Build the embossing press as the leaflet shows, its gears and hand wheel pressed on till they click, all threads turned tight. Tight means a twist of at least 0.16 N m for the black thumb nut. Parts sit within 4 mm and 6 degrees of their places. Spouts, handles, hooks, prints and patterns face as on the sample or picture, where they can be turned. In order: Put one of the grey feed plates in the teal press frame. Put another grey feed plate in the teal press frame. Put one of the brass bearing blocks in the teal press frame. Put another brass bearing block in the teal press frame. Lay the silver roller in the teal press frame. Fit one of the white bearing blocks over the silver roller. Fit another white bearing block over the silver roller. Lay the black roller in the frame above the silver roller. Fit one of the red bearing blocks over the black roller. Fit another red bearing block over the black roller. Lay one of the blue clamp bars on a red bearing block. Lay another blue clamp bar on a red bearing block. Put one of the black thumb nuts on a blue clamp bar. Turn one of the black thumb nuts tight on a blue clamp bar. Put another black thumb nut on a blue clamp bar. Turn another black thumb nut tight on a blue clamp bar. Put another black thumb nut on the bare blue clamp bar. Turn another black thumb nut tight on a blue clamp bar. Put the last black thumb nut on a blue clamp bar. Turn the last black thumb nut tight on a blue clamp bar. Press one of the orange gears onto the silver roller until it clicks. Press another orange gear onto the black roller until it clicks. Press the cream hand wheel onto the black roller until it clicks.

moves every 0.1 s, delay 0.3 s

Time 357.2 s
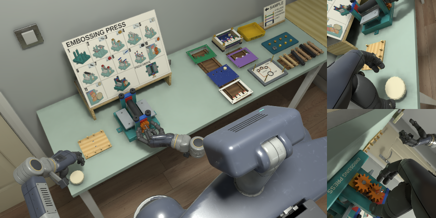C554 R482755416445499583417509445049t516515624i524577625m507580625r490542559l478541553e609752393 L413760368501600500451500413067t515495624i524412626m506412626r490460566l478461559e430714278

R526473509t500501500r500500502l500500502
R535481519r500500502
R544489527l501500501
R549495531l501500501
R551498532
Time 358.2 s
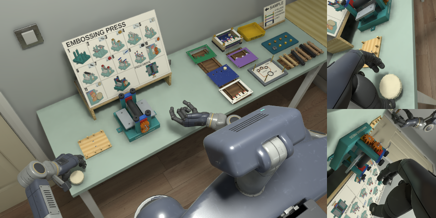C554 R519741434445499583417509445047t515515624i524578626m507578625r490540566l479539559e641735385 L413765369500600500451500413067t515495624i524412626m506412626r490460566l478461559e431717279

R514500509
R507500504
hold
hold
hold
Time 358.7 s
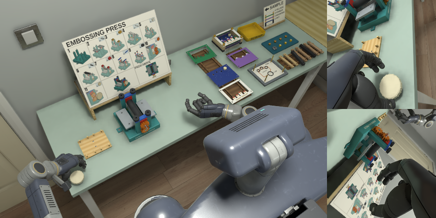C554 R534741444445499583417509445047t515515624i524578626m507578625r490540566l479539559e647734372 L413765369500600500451500413067t515495624i524412626m506412626r490460566l478461559e431717279

L501502499
L501506499
L501511499
L500513499
L500510499
L501507499
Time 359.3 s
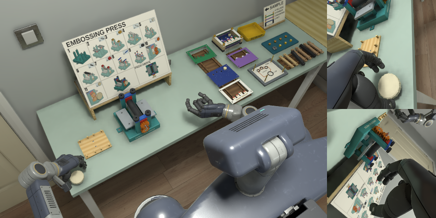C554 R534741444445499583417509445047t515515624i524578626m507578625r490540566l479539559e647734372 L413767369500600500451500413067t515495624i524412626m506412626r490460566l478461559e431718279

hold
hold
hold
Lt500494500i500504500m500505500
hold
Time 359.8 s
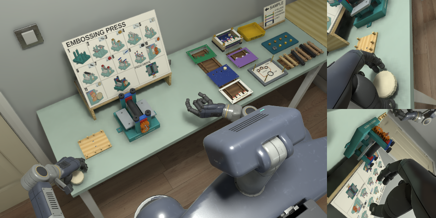C554 R534741444445499583417509445047t515515624i524578626m507578625r490540566l479539559e647734372 L413771368500600500451500413067t515495624i524412626m506412626r490460566l478461559e432721279

Lt500495500i500504500m500505500
Lt500495500i500504500m500505500
Li500504500m500505500
Lt500496500i500505500m500506500
Lt500501500i500505500m500501500
Li500505500
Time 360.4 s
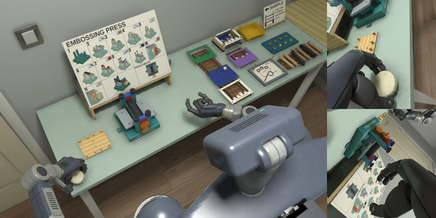C554 R534741444445499583417509445047t515515624i524578626m507578625r490540566l479539559e647734372 L413771368500600500451500413054t515488624i524418626m506419626r490460566l478461559e432721279

Li500502500
Lt501489499i499504499m500506498r500500499
Lt501478497i499508498m500511497r500500497l500500497
Lt502472495i499512498m500513497l501500497
Lr500500497
Lt502473495i498514498m500514497r500500497l501499498
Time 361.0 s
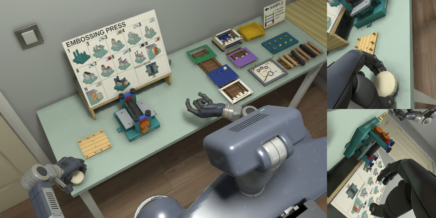C554 R534741444445499583417509445047t515515624i524578626m507578625r490540566l479539559e647734372 L413771368500600500451500413049t515487624i524423625m506422625r490460565l478461559e432721279

Ll500500498
Lm500514496r500500497l500500498
Lt501473494l500500498
Lr500499497l500499498
L500497499
L503493500500500502500l500499498
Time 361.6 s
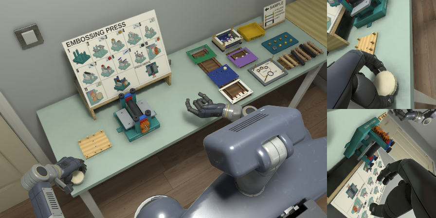C554 R534741444445499583417509445047t515515624i524578626m507578625r490540566l479539559e647734372 L413771368500600500451500413047t515486625i524424625m506423625r490460560l479460554e432721279

L507488502500501504500r500499499
L514485505500505507500e497491497
L523484508501508512500e496488497
L534486512502511517500r499499499l500499499e496488498
L543489516503515522500e495488502
